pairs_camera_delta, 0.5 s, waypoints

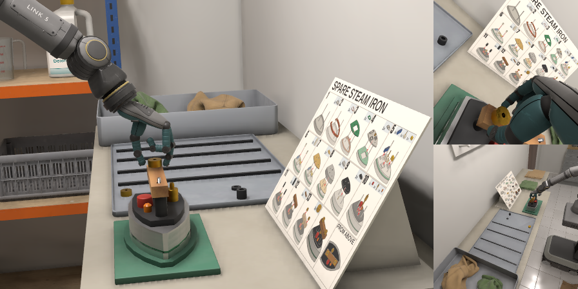R -115 28 1237, 2 97 24, 99 1 -13, 19, tips 13 17 104, 13 62 106, 6 36 62. Base. Camera 467, -4 -97 -24

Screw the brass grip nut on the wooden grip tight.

position x=+2 y=-1 z=-2 rotation rx=-1.2 ry=-39.2 rz=-10.4 grip=+1 thumb thumb_x=+1 thumb_y=+0 thumb_z=+0 index index_x=+1 index_y=+1 index_z=+0 middle middle_x=+0 middle_y=+1 middle_z=+0
